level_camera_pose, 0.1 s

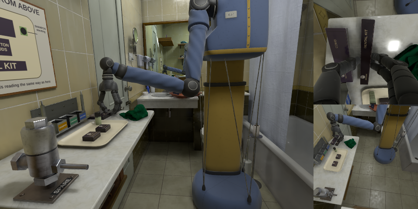R -276 231 954, 0 99 -13, 97 -4 -25, 25, tips 0 -25 176, 15 23 177, -15 23 177. Base. Camera 254, -1 21 98, 100 4 0
R431558489500599487597496475025t500500500i500500500m500500500 B500500500

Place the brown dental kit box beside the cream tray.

R431557489501599487597496475010t500503499i500498500m500498500
